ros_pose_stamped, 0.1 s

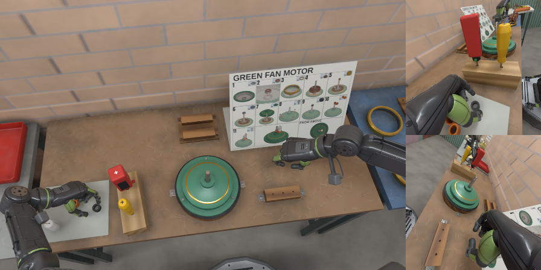R 448 -133 916, -1 0 -100, 35 94 -1, 7, tips 18 31 106, 18 63 108, 7 43 74, -9 40 66, -21 39 60. L 420 499 836, -29 -31 -91, -69 72 -2, 23, tips 15 -20 124, 15 -73 126, 6 -44 74, -10 -40 66, -22 -39 60. Base. Camera 139 171 1799, 45 -6 -89, -13 -99 0
right_pose: {position: {x: 0.4477, y: -0.1334, z: 0.9156}, orientation: {x: -0.178, y: -0.984, z: 0.002, w: 0.004}}
right_gripper: {position: 0.0071}
right_thumb: {thumb_x: 0.0176, thumb_y: 0.0311, thumb_z: 0.1061}
right_index: {index_x: 0.0180, index_y: 0.0632, index_z: 0.1084}
right_middle: {middle_x: 0.0065, middle_y: 0.0432, middle_z: 0.0738}
right_ring: {ring_x: -0.0095, ring_y: 0.0401, ring_z: 0.0661}
right_little: {little_x: -0.0210, little_y: 0.0388, little_z: 0.0596}
left_pose: {position: {x: 0.4200, y: 0.4991, z: 0.8363}, orientation: {x: 0.362, y: -0.907, z: 0.090, w: 0.195}}
left_gripper: {position: 0.0231}
left_thumb: {thumb_x: 0.0147, thumb_y: -0.0203, thumb_z: 0.1242}
left_index: {index_x: 0.0151, index_y: -0.0733, index_z: 0.1255}
left_middle: {middle_x: 0.0063, middle_y: -0.0435, middle_z: 0.0741}
left_ring: {ring_x: -0.0101, ring_y: -0.0401, ring_z: 0.0663}
left_little: {little_x: -0.0215, little_y: -0.0391, little_z: 0.0598}
base: {forward: 0.0000, left: 0.0000, turn_left: 0.000}

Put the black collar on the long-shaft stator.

right_pose: {position: {x: 0.4479, y: -0.1334, z: 0.9154}, orientation: {x: -0.178, y: -0.984, z: 0.002, w: 0.004}}
right_gripper: {position: 0.0072}
right_thumb: {thumb_x: 0.0175, thumb_y: 0.0309, thumb_z: 0.1059}
right_index: {index_x: 0.0180, index_y: 0.0638, index_z: 0.1083}
right_middle: {middle_x: 0.0065, middle_y: 0.0435, middle_z: 0.0733}
right_ring: {ring_x: -0.0096, ring_y: 0.0404, ring_z: 0.0654}
right_little: {little_x: -0.0216, little_y: 0.0387, little_z: 0.0592}
left_pose: {position: {x: 0.4205, y: 0.4990, z: 0.8356}, orientation: {x: 0.361, y: -0.908, z: 0.090, w: 0.195}}
left_gripper: {position: 0.0232}
left_thumb: {thumb_x: 0.0144, thumb_y: -0.0205, thumb_z: 0.1246}
left_index: {index_x: 0.0147, index_y: -0.0728, index_z: 0.1255}
left_middle: {middle_x: 0.0062, middle_y: -0.0436, middle_z: 0.0735}
left_ring: {ring_x: -0.0102, ring_y: -0.0402, ring_z: 0.0656}
left_little: {little_x: -0.0210, little_y: -0.0384, little_z: 0.0599}
